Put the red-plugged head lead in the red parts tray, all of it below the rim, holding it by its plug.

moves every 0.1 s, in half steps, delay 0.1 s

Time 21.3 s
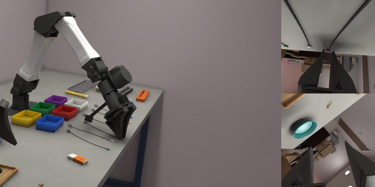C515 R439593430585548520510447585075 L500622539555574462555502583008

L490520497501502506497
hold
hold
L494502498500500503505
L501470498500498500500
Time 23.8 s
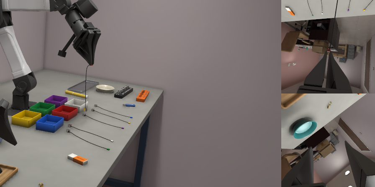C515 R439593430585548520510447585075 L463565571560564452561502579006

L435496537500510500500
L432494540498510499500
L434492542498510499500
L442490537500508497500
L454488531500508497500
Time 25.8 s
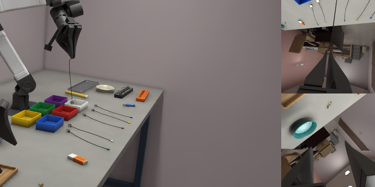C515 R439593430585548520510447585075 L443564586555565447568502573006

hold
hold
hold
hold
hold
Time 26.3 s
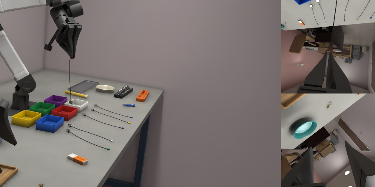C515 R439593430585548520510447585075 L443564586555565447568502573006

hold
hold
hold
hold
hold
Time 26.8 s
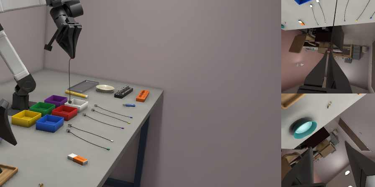C515 R439593430585548520510447585075 L443564586555565447568502573006

hold
hold
hold
hold
L501494498498502499500
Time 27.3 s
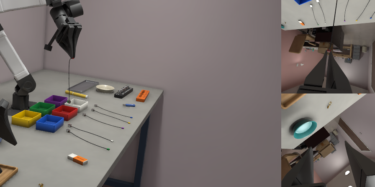C515 R439593430585548520510447585075 L443564586555565447568502573006

hold
hold
hold
hold
hold
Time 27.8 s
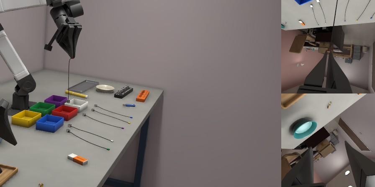C515 R439593430585548520510447585075 L443564586555565447568502573006

hold
hold
hold
hold
hold
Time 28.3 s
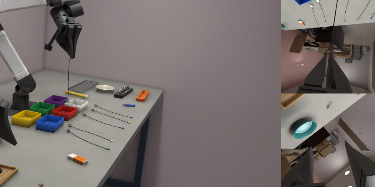C515 R439593430585548520510447585075 L443564586555565447568502573006

hold
hold
hold
hold
hold
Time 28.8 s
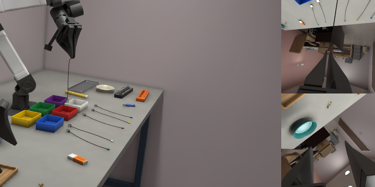C515 R439593430585548520510447585075 L443564586555565447568502573006

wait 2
L500510500
L499528502500500497500
L496550499
L490562493500502497500
L480556476500512497500
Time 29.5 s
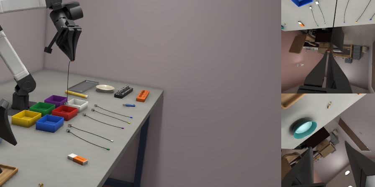C515 R439593430585548520510447585075 L443568586555564447568502573006

L472550456500522497500
L464542433502532501500
L461540413505538503500
L460542403510538507500
L464550401515534510500
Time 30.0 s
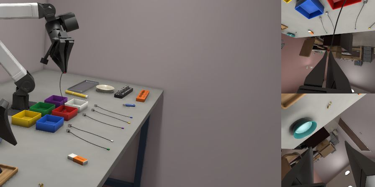C515 R439593430585548520510447585075 L437579576545565439579502561006

L470558403514522508500
L485566411511506505500
L518568444508476506500
L553564481505448506500
L569550510503428502500
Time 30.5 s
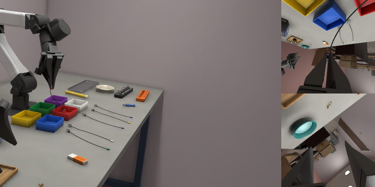C515 R439593430585548520510447585075 L432591557533573440586502551006

L570544525500418500500
L562540534500412497500
L552536537497410493500
L543530540497410490500
L537528545499410492500
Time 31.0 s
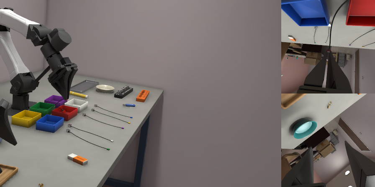C515 R439593430585548520510447585075 L446599561562572469543501590006

L532524552500410493500
L527520558501410496500
L523522565500410497500
L516522570500410497500
L512516572501410496500
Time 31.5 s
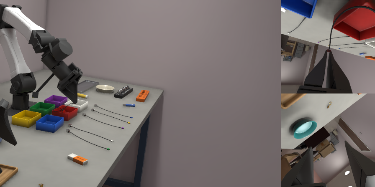C515 R439593430585548520510447585075 L453604573571569516477501597006

L509512575501410496500
L498512579501410498500
L487510584501414498500
L478508590501416498500
L473506591501424498500
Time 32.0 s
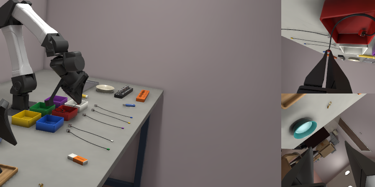C515 R439593430585548520510447585075 L453608589547568556423501564006

L467504582501440498500
L463504569501456498500
L473502545
hold
hold
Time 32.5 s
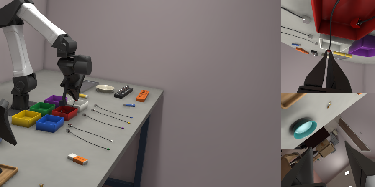C515 R439593430585548520510447585075 L447610604521568570404502527006

L494500505502498501500
hold
L494500505
L495500504
L496500488
L495500469499500502500
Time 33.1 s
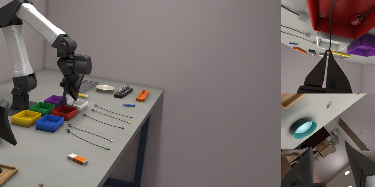C515 R439593430585548520510447585075 L446610605520568570404502526006

L491502450496500502500
L492504435494500501500
L491504430493500500500
L492508435492500501500
L494520457487500501500
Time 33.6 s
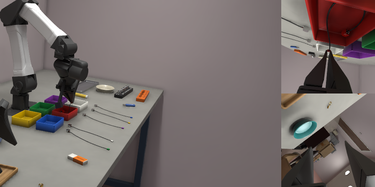C515 R439593430585548520510447585075 L444611595519570569404501526006

L495534479483500503500
L496544492480500503500
L492546501481500506500
L492536504484500506500
L492526504488500504500
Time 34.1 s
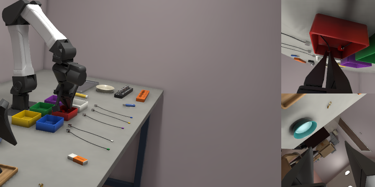C515 R439593430585548520510447585075 L443617590518578561403502526006

L493516503492500501500
L494508501
hold
hold
L497504500499500502510
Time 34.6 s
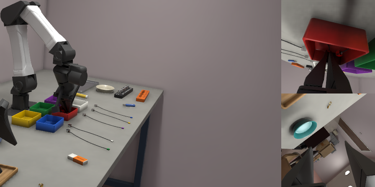C515 R439593430585548520510447585075 L442620591517581557403502526006

L496504499499500502509
hold
hold
L498494499497500500500
L501474496498500499500
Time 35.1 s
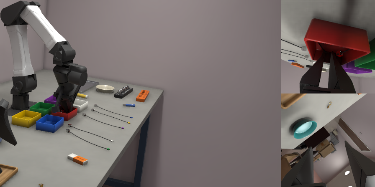C515 R439593430585548520510447585075 L442620591517581557403502526015

L503444490500502497500
L507408480505504493500
L508392469509518491540
L504394456513536492540
L503406448516548492540
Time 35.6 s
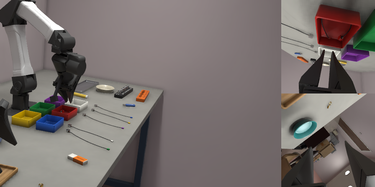C515 R439593430585548520510447585075 L442606587522579558405502533028

L503414443517554490536
L506426450514550490500
L504442463511540491500
L502460477507526493500
hold
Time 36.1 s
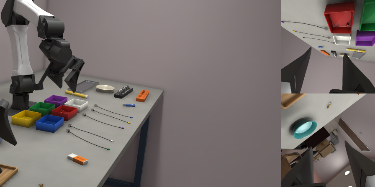C515 R439593430585548520510447585075 L442592577545571554422502562075

hold
hold
hold
hold
hold
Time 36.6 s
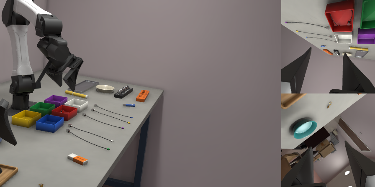C515 R439593430585548520510447585075 L442591577547571553424501565075

hold
hold
hold
hold
hold
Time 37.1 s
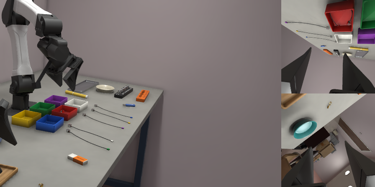C515 R439593430585548520510447585075 L442591577547571553424501565075

done
